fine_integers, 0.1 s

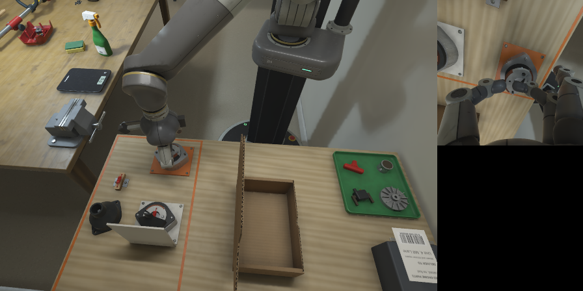R 571 -218 931, 2 1 -100, -86 -51 -2, 10, tips 0 -19 158, 30 96 176, 0 14 161, -30 94 176. Camera 872 70 1522, -53 -22 -82, -38 93 -1
57072,-21834,93072,-27102,15509,-165,1018,0,-1935,15846,3034,9553,17631,0,1414,16050,-3035,9401,17593

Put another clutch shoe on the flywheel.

57086,-21832,92660,-27067,15520,-196,0,0,-677,15102,3034,9545,17637,0,-486,14905,-3034,9409,17585
